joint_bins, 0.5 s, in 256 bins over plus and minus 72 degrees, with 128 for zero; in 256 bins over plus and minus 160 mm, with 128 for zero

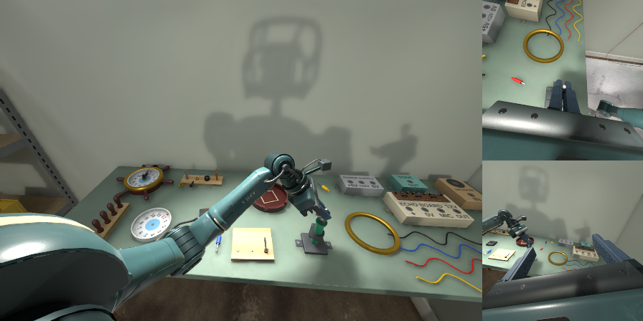R joints -6 25 65 144 -81 80 -40, 323 -340 378, 87 48 -7, 47 -80 37, 110. L joints 39 10 -27 90 -124 84 -35, 533 1 149, 20 -67 -72, -96 -29 0, 4. Torso joints 398. Base. Head 28 34. Camera 108 42 565, 73 39 -55, 47 -88 0

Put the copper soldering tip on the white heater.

128 128 128 128 128 128 128 255 128 128 128 128 128 128 128 78 128 128 128 128 128 128
